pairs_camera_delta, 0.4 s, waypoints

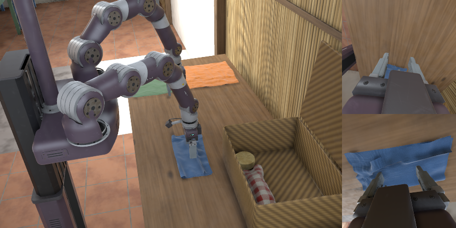R 87 149 1549, 7 83 55, 13 54 -83, 91. L 25 -108 1727, 7 84 54, 98 -15 11, 56. Base. Camera 1011, -8 -84 -54

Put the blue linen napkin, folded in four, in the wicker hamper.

R: position x=+2 y=+20 z=+13 rotation rx=+0.1 ry=+0.0 rz=-0.1 | L: position x=+0 y=+0 z=+0 rotation rx=+0.1 ry=+0.0 rz=+0.0 | base forward=+0 left=+0 turn_left=+0.0
